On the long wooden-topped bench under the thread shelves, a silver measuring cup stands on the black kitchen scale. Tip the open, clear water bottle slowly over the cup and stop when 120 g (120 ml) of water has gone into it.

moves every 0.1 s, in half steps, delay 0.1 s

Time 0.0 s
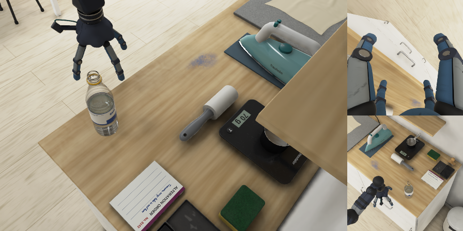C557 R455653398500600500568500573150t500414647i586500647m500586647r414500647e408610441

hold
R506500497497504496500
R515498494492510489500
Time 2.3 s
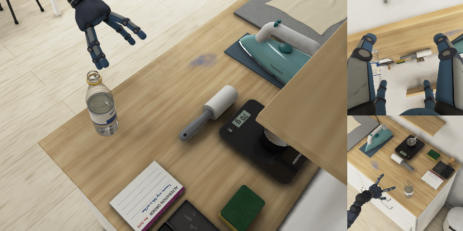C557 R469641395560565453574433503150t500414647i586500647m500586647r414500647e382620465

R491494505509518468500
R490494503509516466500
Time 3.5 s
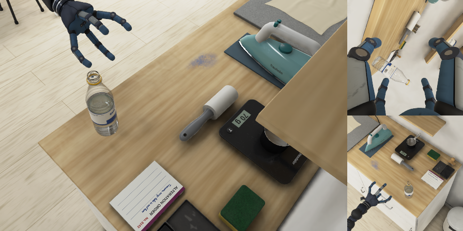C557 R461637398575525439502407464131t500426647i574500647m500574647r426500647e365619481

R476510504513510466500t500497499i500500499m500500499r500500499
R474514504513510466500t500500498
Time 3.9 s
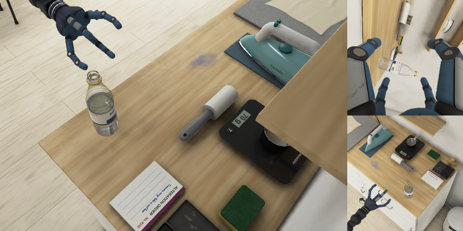C557 R455639398575512435475414456130t500426646i572500647m500572647r428500647e362618485

R472520504512508472500t500502500i500500499m500500499r500500499
R474520504511508476500t500497500i504500499m500504499r496500499
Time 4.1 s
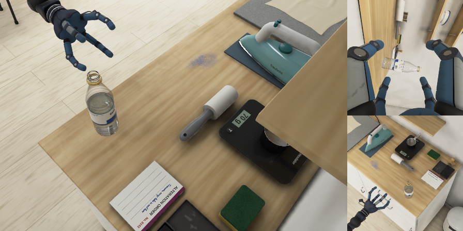C557 R452641399574506433464420453112t500435647i563500648m500563648r437500648e362617486

R478520503509506480500
R482518505508504485500
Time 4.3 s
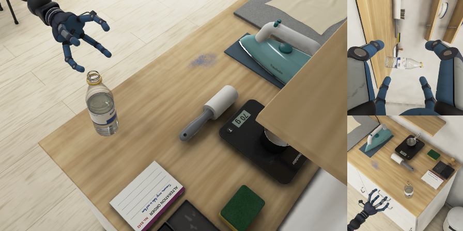C557 R449643399573502431456425451124t500429647i569500647m500569647r431500647e361617487

R490510501505502491500
R496504501
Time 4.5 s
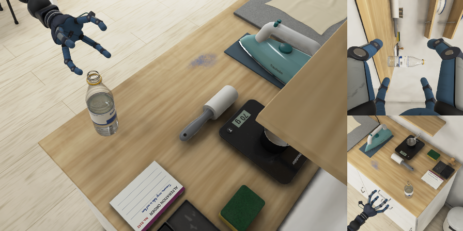C557 R448645400572501431452429449128t500428647i572500647m500572647r428500647e361617487

hold
R500500500500500500500
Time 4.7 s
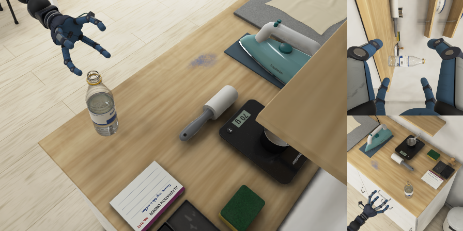C557 R447645400572500430451429449128t500428647i572500647m500572647r428500647e361617488

hold
B503497500
B512488500
B523477500
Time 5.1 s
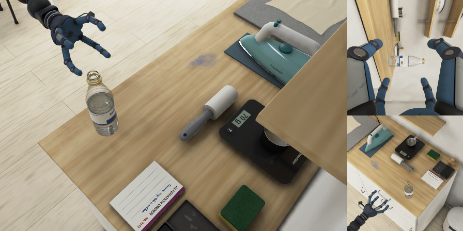C557 R447645399572500430451429449128t500428647i572500647m500572646r428500647e361617487

B533468499
B538463499
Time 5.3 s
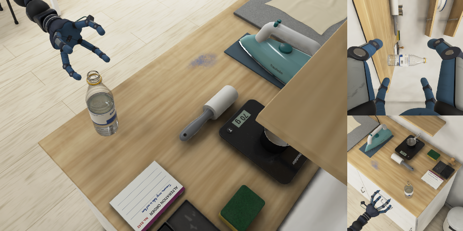C557 R447645393572500430451429449128t500428647i572500647m500572646r428500647e361617481

B539462500
B536465500
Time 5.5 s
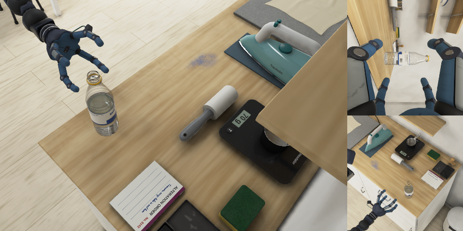C557 R448645381572500430451429449128t500428647i572500647m500572646r428500647e362617469

B528472500
B518482500
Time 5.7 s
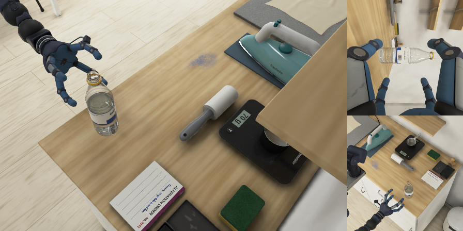C557 R448645372572500430451429449128t500428647i572500647m500572646r428500647e362617458

hold
hold
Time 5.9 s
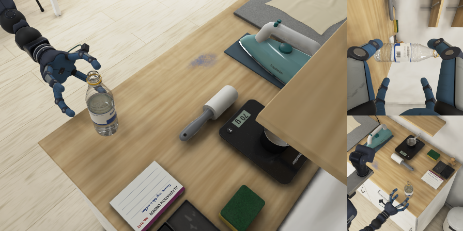C557 R449645364572500430451429449128t500428647i572500647m500572646r428500647e362617452

hold
hold
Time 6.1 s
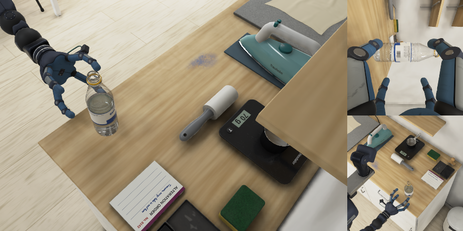C557 R449645363572500430451429449128t500428647i572500647m500572646r428500647e362617451

hold
R504500497
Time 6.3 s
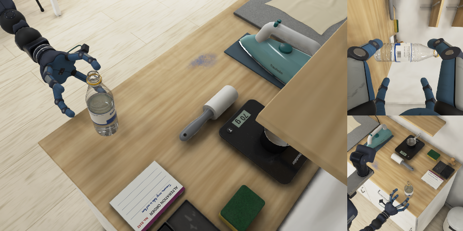C557 R449645364572500430451429449128t500428647i572500647m500572646r428500647e362617452

R518504483
R536508468t500503500i498500500m500498500r502500500
